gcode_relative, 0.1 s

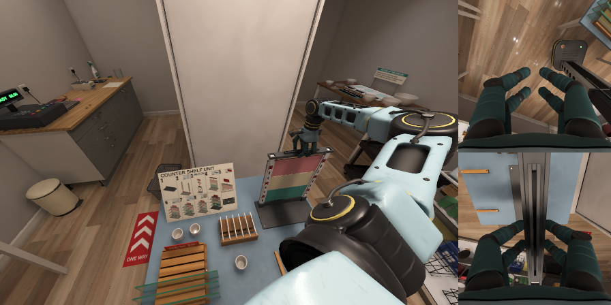R 318 -664 1172, -1 -1 -100, 86 -51 0, 25, tips 19 -20 130, 19 21 131, -19 21 131, -19 -20 130. L 204 498 1226, 0 0 -100, 0 -100 0, 12, tips 19 15 131, 19 -14 131, -19 -14 131, -19 14 131. Base. Head -40 40. Camera 116 -56 1628, 59 -49 -64, -64 -77 0

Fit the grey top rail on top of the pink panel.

T1 G91 G1 X0.0 Y-0.1 Z-3.2 A0.0 B0.0 C0.0 S9.8
T2 G91 G1 X0.0 Y0.0 Z0.0 A0.0 B0.0 C0.0 S12.6
